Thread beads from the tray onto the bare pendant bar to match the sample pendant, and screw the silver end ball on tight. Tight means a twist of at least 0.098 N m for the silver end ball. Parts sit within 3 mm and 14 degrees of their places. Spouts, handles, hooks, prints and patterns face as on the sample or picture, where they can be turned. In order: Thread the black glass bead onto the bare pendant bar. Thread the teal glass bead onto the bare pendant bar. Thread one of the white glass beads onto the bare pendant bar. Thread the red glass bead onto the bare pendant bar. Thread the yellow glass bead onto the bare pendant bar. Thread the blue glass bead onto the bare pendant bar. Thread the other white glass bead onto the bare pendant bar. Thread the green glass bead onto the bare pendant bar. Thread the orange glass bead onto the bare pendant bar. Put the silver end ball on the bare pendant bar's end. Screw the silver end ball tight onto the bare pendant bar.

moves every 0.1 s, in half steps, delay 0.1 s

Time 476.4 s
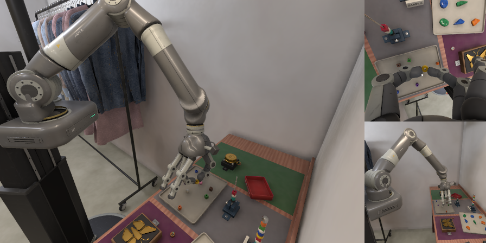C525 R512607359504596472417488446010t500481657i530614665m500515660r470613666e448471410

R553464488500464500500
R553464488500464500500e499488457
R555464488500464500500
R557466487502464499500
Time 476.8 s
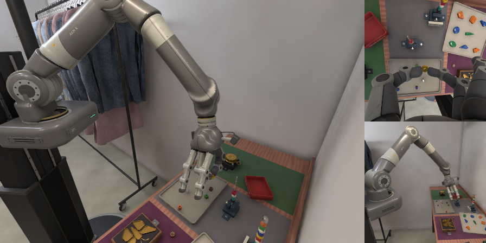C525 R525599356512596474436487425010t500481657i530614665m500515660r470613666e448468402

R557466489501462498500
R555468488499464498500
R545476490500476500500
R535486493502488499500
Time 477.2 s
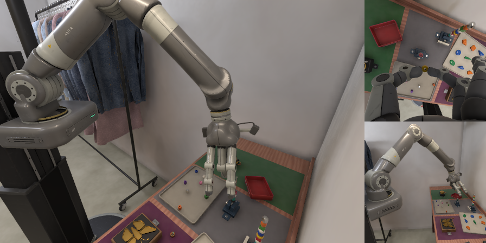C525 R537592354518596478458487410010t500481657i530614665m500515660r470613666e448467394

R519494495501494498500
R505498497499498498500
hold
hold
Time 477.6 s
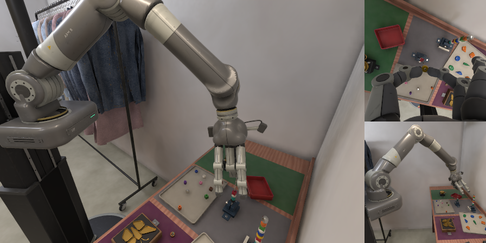C525 R541591353519596479462488408010t500481657i530614665m500515660r470613666e449469391

R504506501
R510510497
R508512498
R504512499
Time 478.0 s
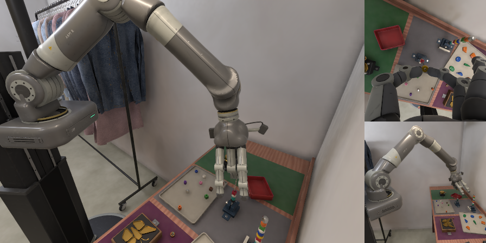C525 R542593352519596479462488408010t500481657i530614665m500515660r470613666e451470391

R500512500
R500510500
R500510500
R500510500
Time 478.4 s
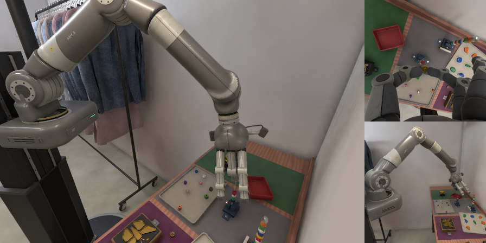C525 R543595352520596479462488408010t500481657i530614665m500515660r470613666e452472391

hold
Rt500501500i500499501m500498499
Rt500501500
hold
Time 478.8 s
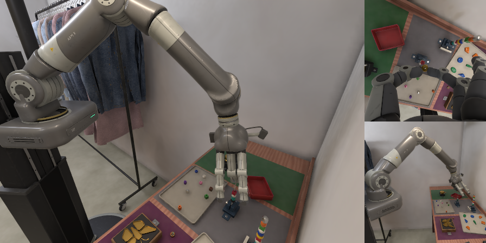C525 R542596352520596479462488408009t500482657i530613666m500514659r470613666e452472391

Rt500501500
Rm500498500
hold
R500500500i500501500
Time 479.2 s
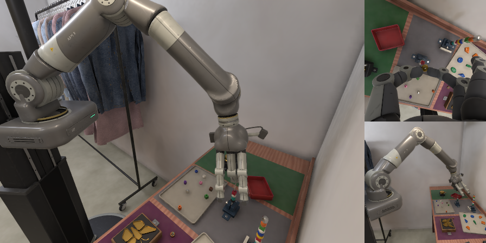C525 R542596352520596479462488408008t500483657i530613666m500514660r470613666e452472391

Rt500499500i500504497m500500499r500504498
Rt500497501i500509493m500503500r500508494
Rt500496500i500510492m500505500r500510492
Rt500497501
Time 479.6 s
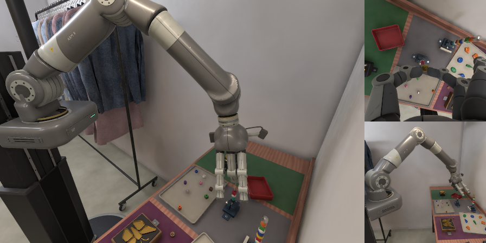C525 R542596352520596479462488408011t500481658i530619662m500515660r470618662e452472391

Rt500498500i500504497
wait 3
Ri500502498
hold
hold
R494492510500496500500
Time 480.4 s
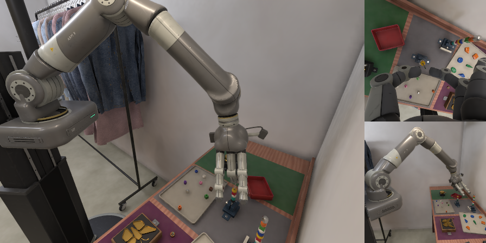C525 R542596352520596479462488408017t500479657i530623659m500519660r470624657e452472391

R489482520500490500500
R484480527500478500500
R479484530500468500500
R477488531502464499500
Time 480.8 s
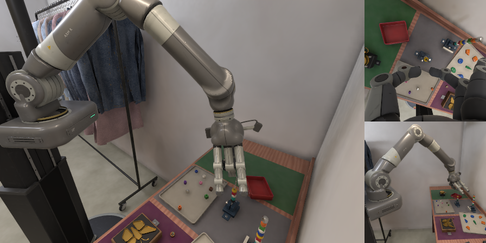C525 R539592358523596482477488403017t500479658i530623659m500519660r470624657e447466390

R478490533502464499500
R478492533502462501500
R480494534501462502500
R480496534500464500500
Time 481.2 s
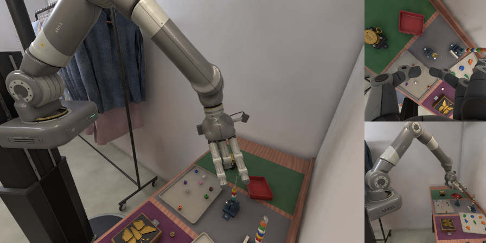C525 R534590366527596490506488401017t500479658i530623659m500519660r470624657e442460386

R478496535502464499500
R478498535502464501500
R480502532502464501500
R480506534502462501500
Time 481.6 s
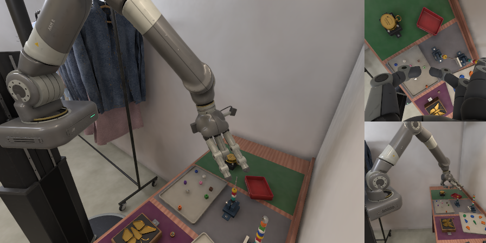C525 R530590374528596499534489407017t500479658i530623659m500519660r470624657e437457381

R480506534502462501500
R478508535502464501500
R480510532502464499500
R481514532502464499500
